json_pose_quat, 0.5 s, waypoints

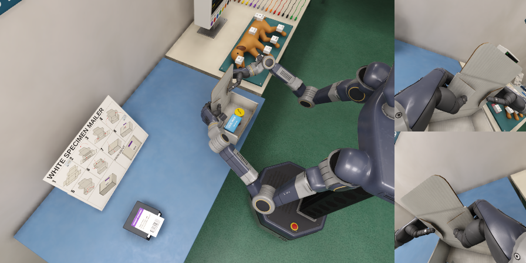R 613 -56 974, 1 93 -36, 100 -1 0, 5, tips 16 33 122, 20 53 124, 5 52 125, -13 52 123, -28 51 110. L 613 56 971, 0 -94 -35, -100 0 -1, 4, tips 17 -36 123, 22 -55 125, 6 -55 124, -12 -54 121, -27 -56 108. Base. Camera 359 682 1923, 24 -42 -88, -87 -50 0
{"right": {"position": [0.613, -0.056, 0.974], "rotation": [0.397, -0.585, -0.579, -0.405], "gripper": 0.005, "thumb": [0.016, 0.033, 0.122], "index": [0.020, 0.053, 0.124], "middle": [0.005, 0.052, 0.125], "ring": [-0.013, 0.052, 0.123], "little": [-0.028, 0.051, 0.110]}, "left": {"position": [0.613, 0.056, 0.971], "rotation": [0.403, 0.578, -0.582, 0.405], "gripper": 0.004, "thumb": [0.017, -0.036, 0.123], "index": [0.022, -0.055, 0.125], "middle": [0.006, -0.055, 0.124], "ring": [-0.012, -0.054, 0.121], "little": [-0.027, -0.056, 0.108]}, "base": [0.000, 0.000, 0.000]}

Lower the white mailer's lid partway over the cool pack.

{"right": {"position": [0.596, -0.054, 0.969], "rotation": [0.351, -0.553, -0.610, -0.445], "gripper": 0.000, "thumb": [0.019, 0.066, 0.106], "index": [0.019, 0.027, 0.111], "middle": [0.006, 0.035, 0.115], "ring": [-0.011, 0.043, 0.119], "little": [-0.028, 0.050, 0.109]}, "left": {"position": [0.598, 0.056, 0.966], "rotation": [0.380, 0.559, -0.599, 0.429], "gripper": 0.000, "thumb": [0.011, -0.070, 0.104], "index": [0.019, -0.035, 0.115], "middle": [0.005, -0.038, 0.113], "ring": [-0.011, -0.049, 0.119]}}
